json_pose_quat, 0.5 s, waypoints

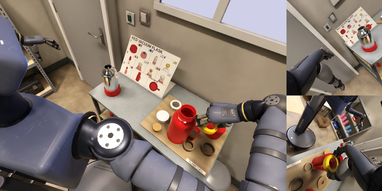R 267 -528 311, 24 0 -97, -5 100 -1, 55, tips 14 10 124, 24 81 125, 6 79 125, -10 42 56, -22 42 51. L 529 361 291, 21 -15 -97, -79 55 -26, 96, tips 15 12 123, 21 -106 124, 4 -106 125, -13 -107 122, -28 -104 102. Camera -62 -322 817, 62 12 -78, 23 -97 3
{"right": {"position": [0.267, -0.528, 0.311], "rotation": [0.121, -0.023, 0.992, -0.001], "gripper": 0.055, "thumb": [0.014, 0.010, 0.124], "index": [0.024, 0.081, 0.125], "middle": [0.006, 0.079, 0.125], "ring": [-0.010, 0.042, 0.056], "little": [-0.022, 0.042, 0.051]}, "left": {"position": [0.529, 0.361, 0.291], "rotation": [0.061, -0.459, 0.879, -0.115], "gripper": 0.096, "thumb": [0.015, 0.012, 0.123], "index": [0.021, -0.106, 0.124], "middle": [0.004, -0.106, 0.125], "ring": [-0.013, -0.107, 0.122], "little": [-0.028, -0.104, 0.102]}}

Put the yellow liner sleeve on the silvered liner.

{"right": {"position": [0.325, -0.426, 0.344], "rotation": [0.123, 0.058, 0.991, -0.006], "gripper": 0.041, "thumb": [0.015, 0.028, 0.122], "index": [0.023, 0.070, 0.124], "middle": [0.006, 0.070, 0.123], "ring": [-0.010, 0.041, 0.057]}, "left": {"position": [0.529, 0.362, 0.291], "rotation": [0.061, -0.460, 0.878, -0.114]}}
